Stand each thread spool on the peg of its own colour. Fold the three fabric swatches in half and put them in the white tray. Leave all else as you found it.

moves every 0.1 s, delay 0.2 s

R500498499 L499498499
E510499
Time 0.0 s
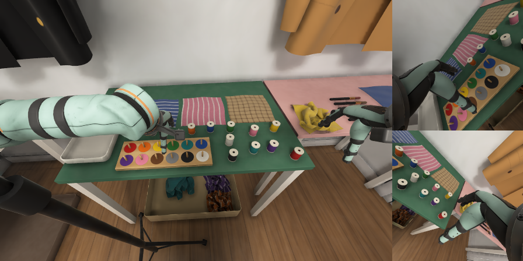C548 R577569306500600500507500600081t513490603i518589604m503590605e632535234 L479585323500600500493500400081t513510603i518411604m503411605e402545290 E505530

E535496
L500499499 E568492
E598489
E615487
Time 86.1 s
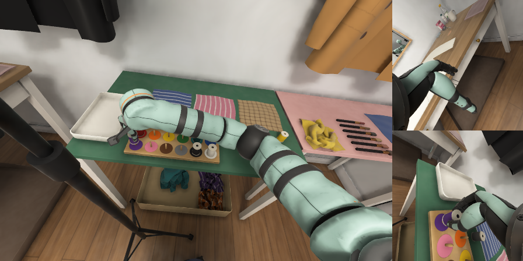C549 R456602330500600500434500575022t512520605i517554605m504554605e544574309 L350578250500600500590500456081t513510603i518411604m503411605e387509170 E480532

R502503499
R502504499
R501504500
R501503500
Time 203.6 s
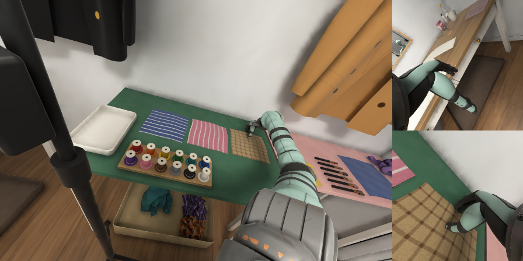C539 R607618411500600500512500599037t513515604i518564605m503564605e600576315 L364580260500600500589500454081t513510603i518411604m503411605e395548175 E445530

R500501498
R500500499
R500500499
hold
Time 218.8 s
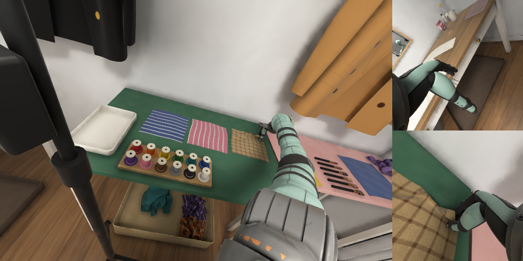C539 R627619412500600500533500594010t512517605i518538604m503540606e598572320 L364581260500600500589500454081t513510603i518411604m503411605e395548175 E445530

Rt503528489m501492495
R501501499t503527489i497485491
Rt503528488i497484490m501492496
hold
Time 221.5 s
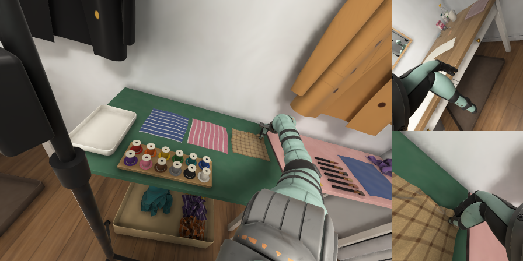C539 R627616410501600505534495594000t513528604i518537604m503536604e601573315 L364580260500600500589500454081t513510603i518411604m503411605e395548175 E445530

R499483486506500499500
R499484484507500500500
R498485481507500500500
R498487479506500499500
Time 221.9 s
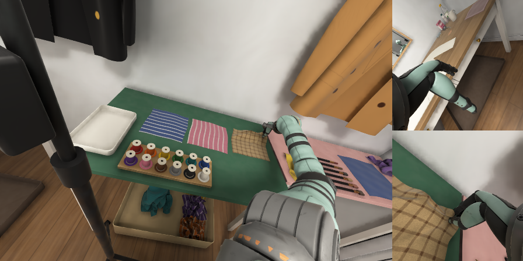C539 R626608405502599516534484593000t513528604i518537604m503536604e609575303 L364580260500600500589500454081t513510603i518411604m503411605e395548175 E445530

R499492486504500500500
hold
hold
hold
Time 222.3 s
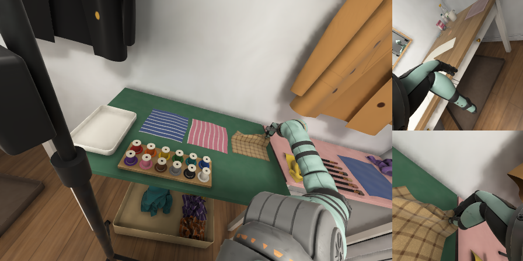C539 R625605400503598522534478592000t513528604i518537604m503536604e612577296 L364580260500600500589500454081t513510603i518411604m503411605e395548175 E445530

hold
hold
R499496491504499500500
R499495484509499500500
R499497480511500500500
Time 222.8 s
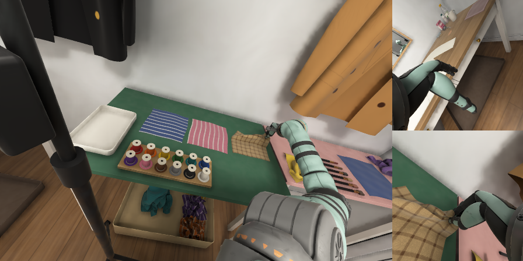C539 R625605399502597523534478592000t513528604i518537604m503536604e613578293 L364580260500600500589500454081t513510603i518411604m503411605e395548175 E445530

R498500479512500499500
R498504480512500499500
R498507481513500499500
R497509482513500500500
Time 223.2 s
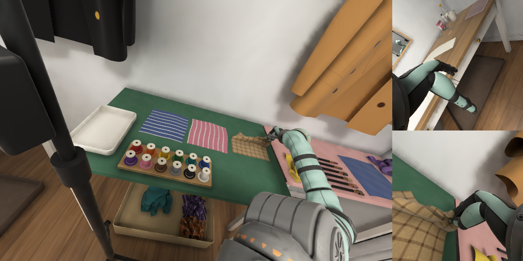C539 R624605392504592539533462587000t513528604i518537604m503536604e612587280 L364580260500600500589500454081t513510603i518411604m503411605e395548175 E445530

R497511483512500500500
R498512485512500499500
R498513488511500499500
R499513491510500499500
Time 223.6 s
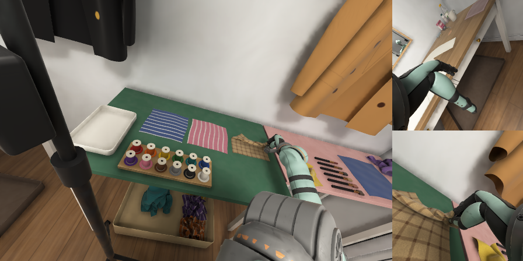C539 R623609385505584553533448579000t513528604i518537604m503536604e608596271 L364581260500600500589500454081t513510603i518411604m503411605e395548175 E445530

R500511493508500500500
R501506496505500500500
hold
hold
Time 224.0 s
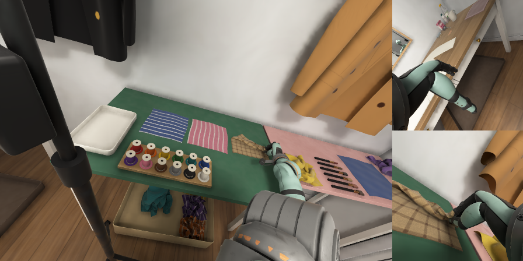C539 R623615382506575566532436570000t513528604i518537604m503536604e600604264 L364581260500600500589500454081t513510603i518411604m503411605e395548175 E445530

R500498499
hold
R501498496
R502499493
R502499492
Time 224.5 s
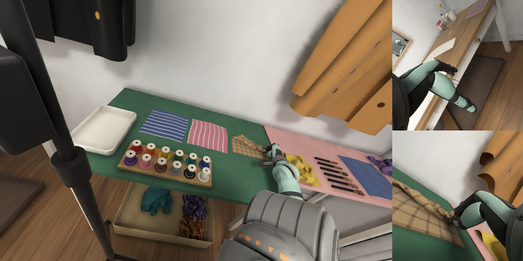C539 R623615382506574567532435569000t513528604i518537604m503536604e600604264 L364581260500600500589500454081t513510603i518411604m503411605e395548175 E445530

R501498493
hold
R500498498
hold
